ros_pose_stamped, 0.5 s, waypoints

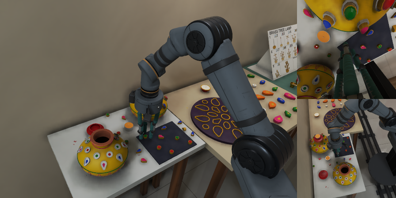R 576 -37 788, 0 0 -100, 10 -99 0, 30. Base. Camera 69 353 1426, 64 -49 -59, -56 -82 7
pose: {position: {x: 0.5760, y: -0.0368, z: 0.7876}, orientation: {x: 0.999, y: 0.050, z: 0.002, w: 0.000}}
gripper: {position: 0.0298}
base: {forward: 0.0000, left: 0.0000, turn_left: 0.000}

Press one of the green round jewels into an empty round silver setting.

pose: {position: {x: 0.5756, y: -0.0366, z: 0.7850}, orientation: {x: 0.999, y: 0.051, z: 0.004, w: 0.001}}
base: {forward: 0.0000, left: -0.0002, turn_left: 0.000}
